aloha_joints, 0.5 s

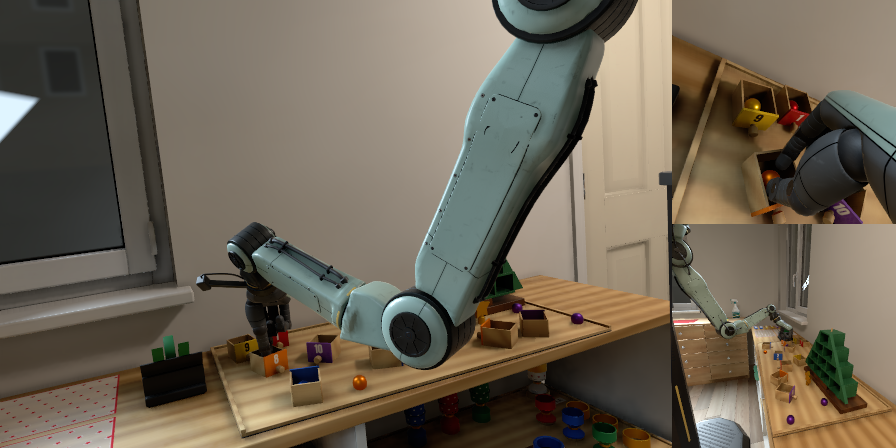R joints 31 21 91 -29 -88 47, 555 -380 52, 0 0 -100, 13 -99 0, 3, tips 19 40 149, 21 73 150, 8 52 89, -13 48 79. Torso joints 618. Base. Camera 256 514 391, 15 -98 -10, -99 -14 -10
[0.534, 0.366, 1.594, -0.498, -1.529, 0.821, 0.03, 0.019, 0.040, 0.149, 0.021, 0.073, 0.150, 0.008, 0.052, 0.089, -0.013, 0.048, 0.079, 0.618, 0.000, 0.000, 0.000]

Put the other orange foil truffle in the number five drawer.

[0.522, 0.347, 1.706, -0.530, -1.592, 0.760, 0.03, 0.019, 0.040, 0.149, 0.021, 0.072, 0.150, 0.008, 0.052, 0.089, -0.013, 0.049, 0.080, 0.618, 0.000, 0.000, 0.000]
